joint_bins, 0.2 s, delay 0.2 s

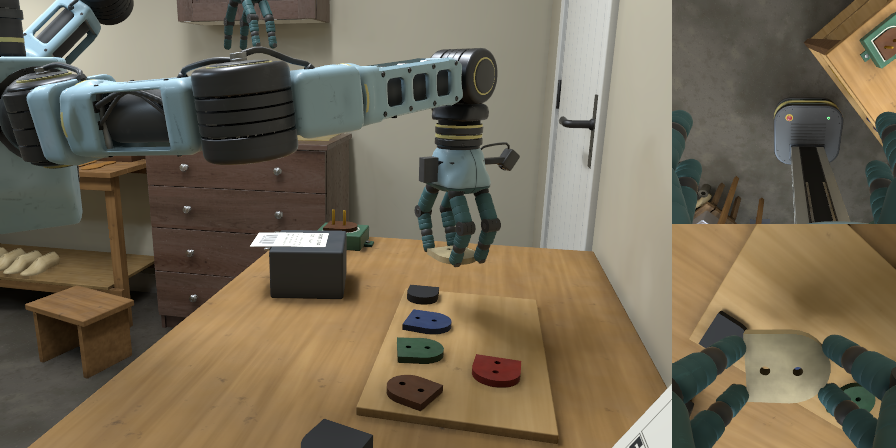R joints 100 69 -94 77 -88 95 -69, 499 -471 104, 0 -1 -100, -22 -98 1, 47, tips 19 -31 131, 19 32 131, -19 32 131, -19 -33 131. L joints 140 5 -138 36 -30 111 -70, 528 156 385, 0 0 -100, 0 -100 0, 112, tips 19 66 131, 19 -66 131, -19 -66 131, -19 66 131. Torso joints 589. Base. Camera -64 -1004 335, 55 79 -25, 82 -57 0

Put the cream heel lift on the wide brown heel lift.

125 108 131 134 130 125 130 74 128 128 128 128 128 128 128 128 128 128 128 128 128 128 128 128 128 128 128 255 128 128 128 128 128 128 128 128 128 128 128 128 128 128 128 128
